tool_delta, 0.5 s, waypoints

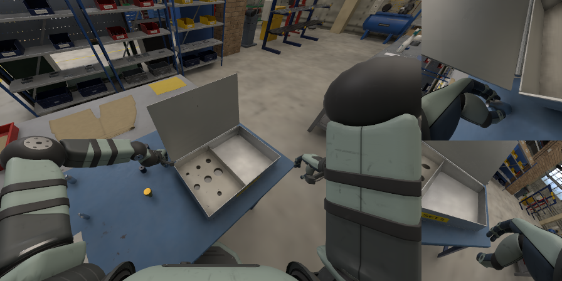R 347 488 269, 0 100 0, 1 0 100, 34, tips 13 16 104, 20 63 105, 5 63 105, -9 34 55. L -246 646 411, -2 100 -2, 7 -1 -100, 15, tips 12 -20 104, 20 -48 105, 6 -48 105, -9 -34 53. Base. Head 0 49. Camera 684, 0 75 66, 100 0 0

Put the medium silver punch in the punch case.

R500500500501500499501t500499500i500501500m500500500r500500501 L499500481500500500485t501489498i498506498m500505498r500500497 B500501500 E499498
